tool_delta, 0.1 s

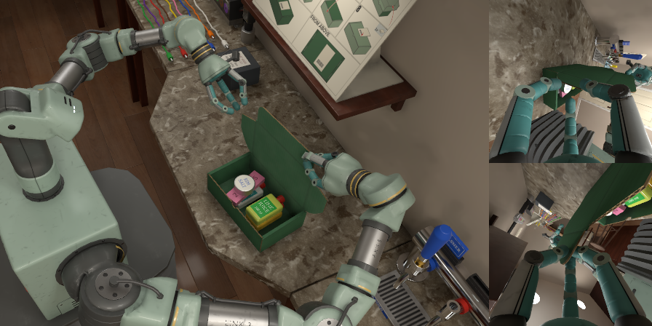R 207 821 686, -50 47 73, -80 7 -59, 3, tips 0 -12 147, 6 4 147, -8 4 146. L 38 894 935, 59 58 -56, 70 -71 1, 33, tips 0 25 146, 21 -13 147, -21 -12 146. Base. Camera 1075, 5 77 63, 100 -7 0

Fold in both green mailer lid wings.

R500500500500500500528t500529481i469481470m534480470 L500500500500500500501t500500501i500500500m500500500 B500500500
